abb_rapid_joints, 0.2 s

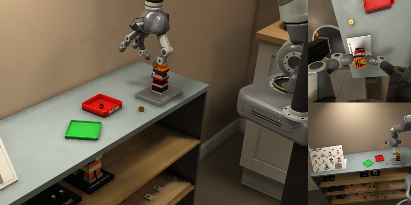R joints -21 12 15 110 -22 71 18, 442 270 151, -3 0 -100, 100 -1 -3, 27, tips 0 -26 158, 30 124 157, 0 24 160, -30 124 157. Torso joints 663. Camera -645 1317 757, 64 -63 -45, -68 -73 6
MoveAbsJ [-20.9,12.3,15.5,109.6,-22.1,70.5,18.3], vmax, fine, tool0;
g_MoveTo 27.3;
Set_thumb [0.0,-26.3,158.1];
Set_index [30.3,123.9,156.8];
Set_middle [0.0,24.3,160.5];
Set_ring [-30.3,124.4,156.7];
Set_torso [663.0];

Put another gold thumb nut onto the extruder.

MoveAbsJ [-20.4,13.3,18.3,110.2,-23.0,68.6,2.5], vmax, fine, tool0;
g_MoveTo 27.8;
Set_thumb [0.0,-26.2,158.1];
Set_index [30.3,124.2,156.5];
Set_middle [0.0,24.4,160.4];
Set_ring [-30.3,124.1,156.9];
